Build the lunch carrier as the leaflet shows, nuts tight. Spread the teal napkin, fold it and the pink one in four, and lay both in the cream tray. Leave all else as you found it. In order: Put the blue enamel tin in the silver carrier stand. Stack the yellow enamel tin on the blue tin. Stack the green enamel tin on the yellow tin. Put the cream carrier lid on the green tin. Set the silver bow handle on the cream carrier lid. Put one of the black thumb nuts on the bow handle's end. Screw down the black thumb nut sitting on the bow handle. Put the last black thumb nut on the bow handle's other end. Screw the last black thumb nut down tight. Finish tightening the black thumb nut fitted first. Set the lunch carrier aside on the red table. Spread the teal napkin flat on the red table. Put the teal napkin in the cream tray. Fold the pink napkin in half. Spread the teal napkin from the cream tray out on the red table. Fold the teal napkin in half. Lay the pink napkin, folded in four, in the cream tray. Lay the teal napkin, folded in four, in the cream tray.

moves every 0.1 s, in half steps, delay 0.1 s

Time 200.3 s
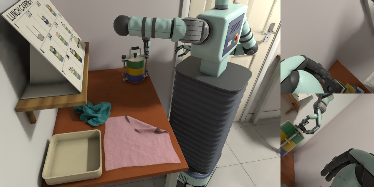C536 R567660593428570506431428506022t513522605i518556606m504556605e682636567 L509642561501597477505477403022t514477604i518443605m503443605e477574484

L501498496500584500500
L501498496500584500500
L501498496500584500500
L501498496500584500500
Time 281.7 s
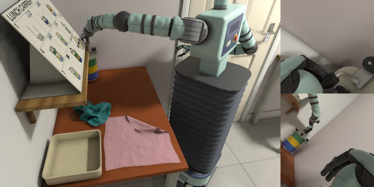C536 R567659593429570506431428506022t513522605i518556606m504556605e683635567 L409633556500600500590500457005t512468603i517450604m503452605e479571491

L504488499t500501500i500499500m499500500
Lt500501500m500499500
L506486497t500501499i500499499m500499499
Lt500501500i500499500m501499499
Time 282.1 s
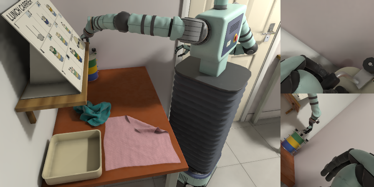C536 R567659593429570506431428506022t513522605i518556606m504556605e683635567 L409634556500600500590500457008t512470604i518448605m503450606e479572492

Lt500503499i500498499m500499498
Lt501511500i500491500m500492498
Lt501515501i500485500m500487498
Li500485500m501488498
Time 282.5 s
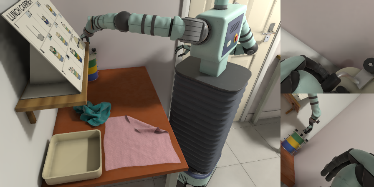C536 R567659593428570506431428506022t513522605i518556606m504556605e683635567 L409633556499600500590500457019t512474603i518442605m503442606e479571492

Li500489499m501493498
Li500499500m501499500
Li500505500m500502501
L502498500i500507500m500504501
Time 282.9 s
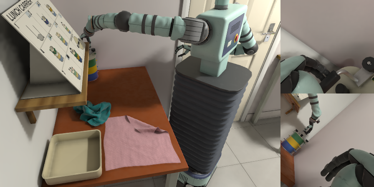C536 R567659593428570506431428506022t513522605i518556606m504556605e683635567 L410632556499600500590501457045t512486605i518427605m504431604e479571492

Li500505500
hold
L502494498
L502488498
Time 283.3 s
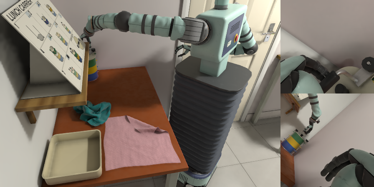C536 R567660593428570506431428506022t513522605i518556606m504556605e683635567 L410633556499600500590501457040t512487605i518434605m504434605e479571492

L504480498
L504470498
L502460500
L502460500
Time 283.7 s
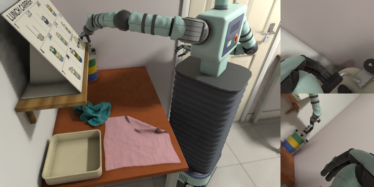C536 R567660593428570506431428506022t513522605i518556606m504556605e683635567 L410630556499600500590500457040t512487605i518434605m504434605e479569491

L502468498
L502480498
hold
hold
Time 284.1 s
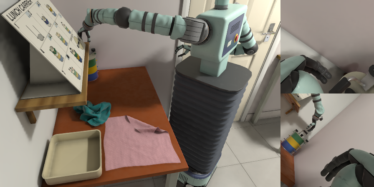C536 R567659593428570506431428506022t513522605i518556606m504556605e683635567 L410623556499600500590501457040t512487605i518435605m504434605e479567490

hold
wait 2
L500498498
hold
hold
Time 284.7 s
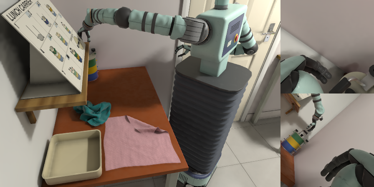C536 R567659593428570506431428506022t513522605i518556606m504556605e683635567 L409623556499600500590501457040t512487605i518435605m504434605e479567491

L504496498
L519494488
L537492477e496462456
L559488460
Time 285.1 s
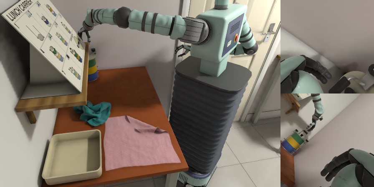C536 R567660593428570506431428506022t513522605i518556606m504556605e683635567 L411623555499600500590501457040t512487605i518435605m504434605e478566488

L580484449
L592486448500504498500
L597488453500508498500
L597494471500518500500
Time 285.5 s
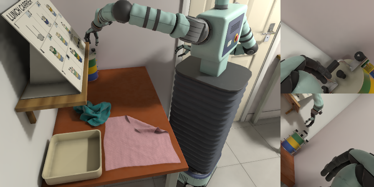C536 R567659593428570506431428506022t513522605i518556606m504556605e683635567 L427621546498600500590501456040t512487605i518435605m504434605e479555472

L594500494502528500500
L586504509502534500500
L577506518502538500500
L573508521502538500500e501500496
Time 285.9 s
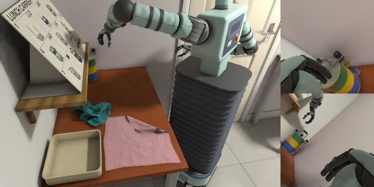C536 R567660593428570506431428506022t513522605i518556606m504556605e683635567 L446621544497600502580503440040t512487605i518435605m504434605e481552461

L573506521502538500500
L573506521502538502500
L571506521504536501500
L571508519504536499500
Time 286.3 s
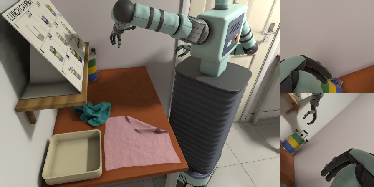C536 R567660593428570506431428506022t513522605i518556606m504556605e683635567 L462623549497600504560505420040t512487605i518435605m504434605e481552460

L571508521502538500500
L571508521502538502500
L571506519504536501500
L569506519504534499500
